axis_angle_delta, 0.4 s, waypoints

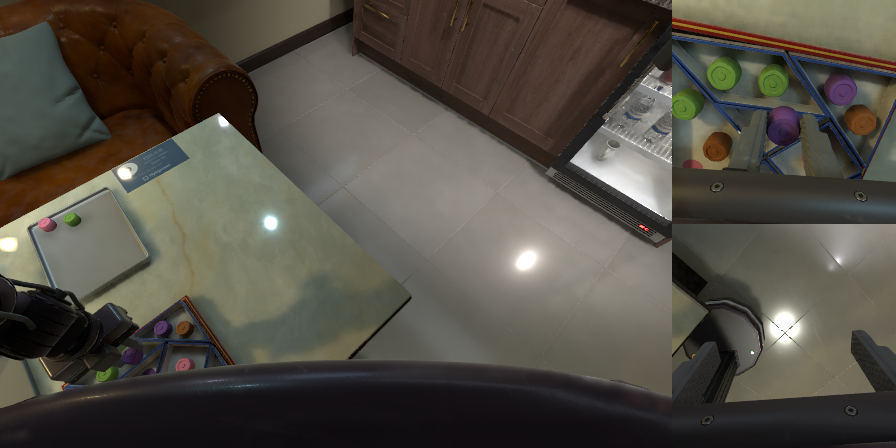R 458 -435 485, 0 0 -100, 0 -100 0, 110. L 234 370 82, 1 0 -100, 73 -68 0, 28. Base. Camera 124 1 695, 52 -1 -86, -2 -100 0

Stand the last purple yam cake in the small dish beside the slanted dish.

right position: -0.2 -0.2 0.0; rotation: 0.98 -0.08 -0.17 0.1
left position: -0.1 -0.1 0.1; rotation: 0.90 -0.43 0.02 0.1; gripper: 2.8
base: -1.2 -1.1 1.0
